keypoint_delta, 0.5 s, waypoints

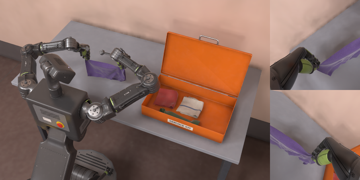R -118 1367 1449, -3 100 2, 30 -1 95, 0, tips 11 36 125, 17 51 125, 4 51 125, -13 48 122, -28 49 110. L -348 1369 1537, 6 100 0, -37 2 -93, 0, tips 16 -41 125, 25 -49 125, 5 -50 126, -12 -47 122, -27 -49 109. Base. Camera 1562, -2 74 67, 100 2 0

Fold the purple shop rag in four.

R474496438502501499502501498t506526489i502485494m500493497r500499500l500500500 L477496444498500499499500499t501476489i494512495m500508496r500500500l500499500
